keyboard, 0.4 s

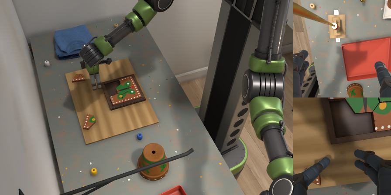R -230 1103 991, 1 100 -2, 30 -2 -95, 48, tips 0 -33 145, 12 32 147, -12 32 147. L 243 906 268, -2 100 0, -98 -2 -22, 126, tips 0 75 145, 12 -74 147, -12 -74 147. Base. Camera 1164, 0 77 63, 100 0 0

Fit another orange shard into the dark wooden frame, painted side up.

R> a60 r2 w46 e3
